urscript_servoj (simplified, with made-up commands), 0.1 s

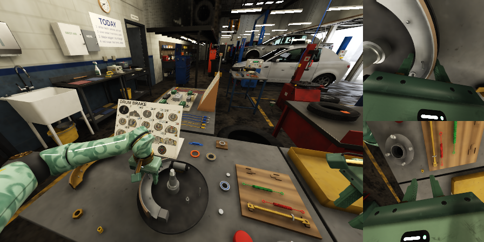R joints 134 70 -120 124 -112 107 -74, 383 -327 1065, 0 -1 -100, 100 0 0, 32. L joints 69 51 -69 117 -147 118 22, 422 229 931, 0 0 -100, 0 100 0, 50. Torso joints 334. Base. Head 14 31. Camera 155 22 1394, 83 21 -51, 25 -97 0
right: servoj([2.3403, 1.2273, -2.1006, 2.1625, -1.9521, 1.8633, -1.2863])
right: rq_move(180)
left: servoj([1.1966, 0.8942, -1.2115, 2.0379, -2.5580, 2.0606, 0.3755])
left: rq_move(140)
set_torso([0.334])
set_base([0.000, 0.000, 0.0000])
set_head([0.2507, 0.5340])

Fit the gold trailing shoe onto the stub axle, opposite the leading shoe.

left: servoj([1.2476, 0.9002, -1.2052, 2.0521, -2.5340, 2.1064, 0.3616])
